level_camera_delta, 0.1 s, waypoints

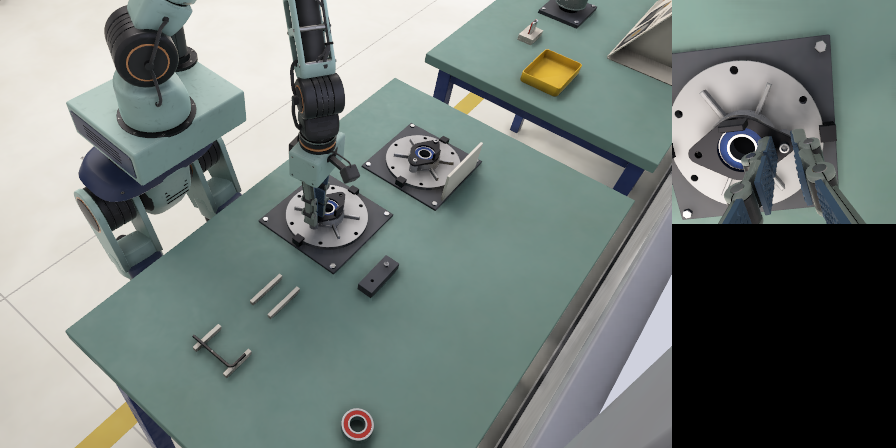R 4 848 735, 0 100 0, -51 0 -86, 18. Camera 1769, 4 77 64, 100 -5 0

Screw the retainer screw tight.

R501494500500493500507
